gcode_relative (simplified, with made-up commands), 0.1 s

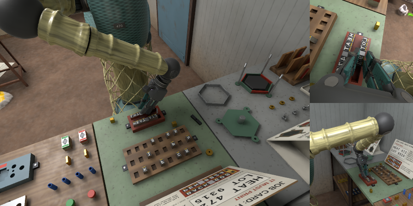R 583 38 911, 10 -55 -83, -99 -17 -1, 19. Base. Camera 1083 15 1529, -64 9 -76, 22 97 -6

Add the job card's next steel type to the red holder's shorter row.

G91 G1 X0.0 Y0.0 Z0.0 A0.0 B0.0 C0.0 S30.3
